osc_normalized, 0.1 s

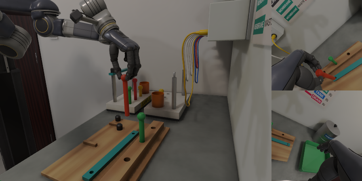R 543 -105 339, 0 0 -100, 100 0 0, 96, tips 15 -12 123, 21 106 124, 4 106 125, -13 107 122, -28 104 102. L 629 213 216, 0 0 -100, -97 -24 -1, 16, tips 15 -29 124, 23 -61 125, 6 -60 125, -10 -43 56, -22 -42 51. Base. Camera 1027 -134 312, -69 68 -27, 71 71 -4

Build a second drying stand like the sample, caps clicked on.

[0.000, 0.000, 0.000, 0.000, 0.000, 0.000, -1.00, 0.000, 0.000, 0.000, 0.000, 0.000, 0.000, 0.000, 0.000, 0.000, 0.000, 0.000, 0.000, 0.000, 0.000, 0.000, -0.081, 0.118, 0.000, 0.000, 0.001, 0.039, 0.98, 0.000, 0.000, 0.000, 0.000, 0.000, 0.000, 0.000, 0.000, 0.000, 0.000, 0.000, 0.000, 0.000, 0.000, 0.000, 0.000, 0.000, 0.000]
